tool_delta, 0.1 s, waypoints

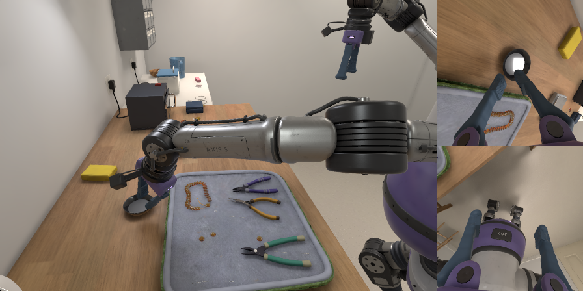R 401 183 808, 0 100 0, 63 0 78, 100. L -175 407 479, -37 88 29, -69 -47 55, 18. Camera 465, 0 48 88, 100 1 0

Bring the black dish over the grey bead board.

R500500500 L500493513500499499500
